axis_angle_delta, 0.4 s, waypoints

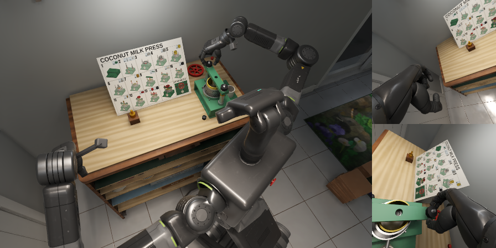R 457 -373 212, 0 0 -100, 79 61 0, 35, tips 15 22 124, 24 72 126, 6 72 125, -10 41 66, -21 39 59. L 372 368 321, 0 0 -100, -98 18 0, 21, tips 17 -22 107, 17 -72 108, 6 -43 74, -10 -40 66, -22 -39 60. Base. Camera -56 354 977, 37 -41 -83, -73 -69 1

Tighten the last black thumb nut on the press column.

right position: 0.1 0.0 -0.1; rotation: 0.00 0.00 1.00 47.4; gripper: 3.5; thumb: 0.0 0.0 0.0; index: 0.0 0.0 0.0; middle: 0.0 0.0 0.0; ring: 0.0 0.0 0.0; little: 0.0 0.1 -0.1
left position: 0.1 0.0 0.0; gripper: 2.1; thumb: 0.0 0.0 0.0; index: 0.0 0.0 0.0; middle: 0.0 0.0 0.0; ring: 0.0 0.0 0.0; little: 0.0 0.0 0.0
